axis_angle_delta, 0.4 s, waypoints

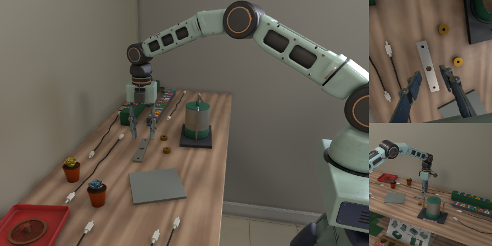R 663 -165 920, -1 0 -100, -97 -22 1, 50. Base. Camera 267 733 1391, 24 -88 -40, -96 -28 3

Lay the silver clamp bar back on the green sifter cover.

position: 0.5 0.4 -4.5; rotation: 0.09 -0.99 0.06 0.4
base: 0.0 0.0 0.0
